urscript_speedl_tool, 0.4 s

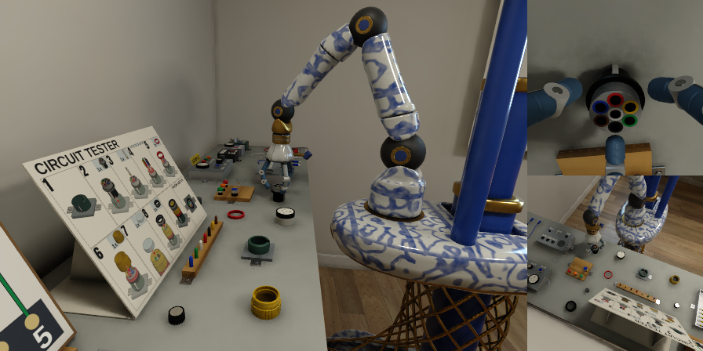R 61 336 982, -1 100 0, -68 -1 -73, 60, tips 0 -38 146, 33 19 147, -33 19 147. Base. Camera 390, 1 29 96, 100 -3 0

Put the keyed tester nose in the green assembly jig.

speedl(in_tool([0.000, 0.000, 0.000, 0.00, 0.00, 0.00]), a=5)
rq_move(176)
set_thumb([0.000, 0.010, 0.000])
set_index([-0.009, -0.006, 0.000])
set_middle([0.012, -0.007, 0.000])
set_base([0.000, 0.000, 0.000])
